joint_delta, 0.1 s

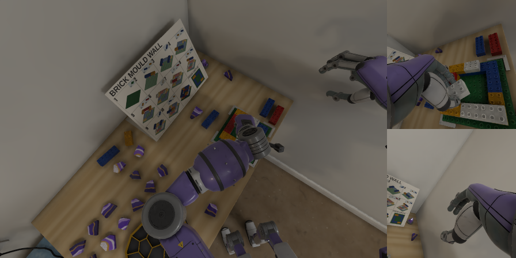R joints 148 58 -88 125 56 -67 67, 539 -139 399, 57 10 -82, 80 15 58, 46, tips 15 16 124, 24 77 125, 7 78 125, -10 40 66. L joints 114 30 -89 104 56 -70 60, 553 8 104, -1 1 -100, -94 33 1, 25, tips 15 -27 124, 24 -67 125, 7 -67 125, -10 -42 57. Torso joints 409. Base. Camera 372 239 769, 35 -7 -94, -26 -97 -2

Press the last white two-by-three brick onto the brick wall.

R501500501500501500499499t500500500i500499500m500500500r500500500 L497416498394564596328485t503465486i498517494m499519492r500500500 T499 B500500500
